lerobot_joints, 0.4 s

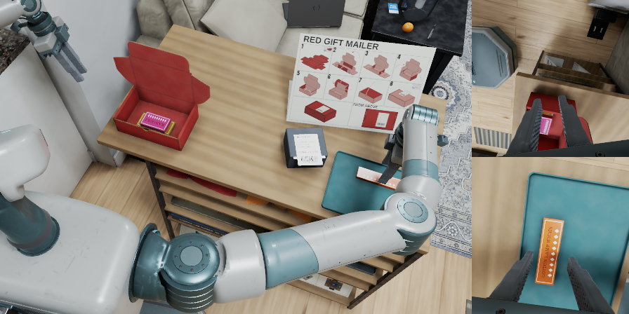R joints 78 67 -88 61 90 -80 -88, 597 -687 929, 0 0 -100, -99 14 0, 59. L joints 92 50 -94 83 110 -79 -46, 665 297 1041, -5 -34 -94, 97 20 -12, 29. Torso joints 775. Base. Camera -106 -340 2003, 51 9 -85, 21 -98 3
{"right_j1.pos": 78.0, "right_j2.pos": 66.6, "right_j3.pos": -87.9, "right_j4.pos": 60.7, "right_j5.pos": 90.3, "right_j6.pos": -79.9, "right_j7.pos": -87.8, "right_grip.pos": 46, "left_j1.pos": 92.1, "left_j2.pos": 49.6, "left_j3.pos": -94.0, "left_j4.pos": 83.2, "left_j5.pos": 109.8, "left_j6.pos": -79.1, "left_j7.pos": -46.0, "left_grip.pos": 22, "t1.pos": 775.1, "forward.pos": 0.0, "left.pos": 0.0, "turn_left.pos": 0.0}

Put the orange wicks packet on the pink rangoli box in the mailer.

{"right_j1.pos": 77.6, "right_j2.pos": 66.4, "right_j3.pos": -87.9, "right_j4.pos": 60.5, "right_j5.pos": 90.3, "right_j6.pos": -79.3, "right_j7.pos": -87.8, "right_grip.pos": 46, "left_j1.pos": 92.1, "left_j2.pos": 49.6, "left_j3.pos": -94.0, "left_j4.pos": 83.2, "left_j5.pos": 109.8, "left_j6.pos": -79.1, "left_j7.pos": -46.0, "left_grip.pos": 22, "t1.pos": 775.2, "forward.pos": -0.1, "left.pos": 0.0, "turn_left.pos": 0.0}
